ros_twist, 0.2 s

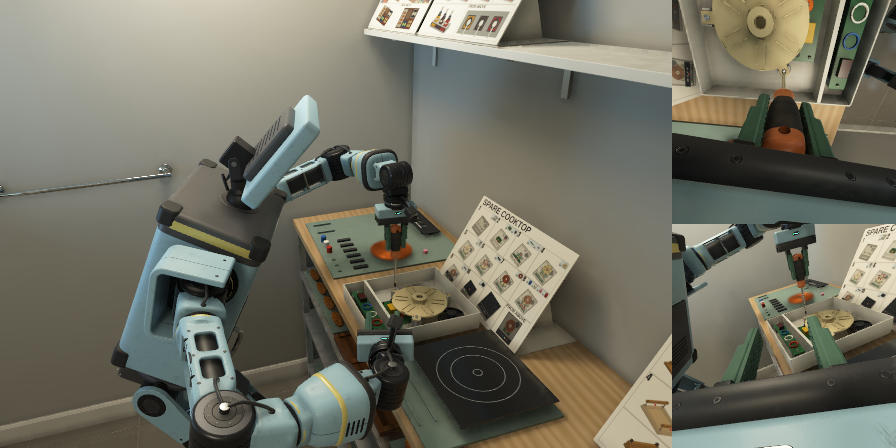R 442 -196 205, 1 100 -1, 100 -1 1, 50. L 498 178 195, 0 0 -100, -99 -17 0, 33. Base. Camera 395 -1115 855, -5 91 -42, 100 3 -4

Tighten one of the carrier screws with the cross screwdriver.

right_twist: {linear: {x: 0.000, y: 0.000, z: 0.000}, angular: {x: 0.00, y: 0.00, z: 0.00}}
right_gripper: {position: 0.050}
left_twist: {linear: {x: 0.006, y: 0.003, z: 0.000}, angular: {x: -0.01, y: -0.01, z: 2.17}}
left_gripper: {position: 0.000}
cmd_vel: {linear: {x: 0.000, y: 0.000}, angular: {z: 0.00}}
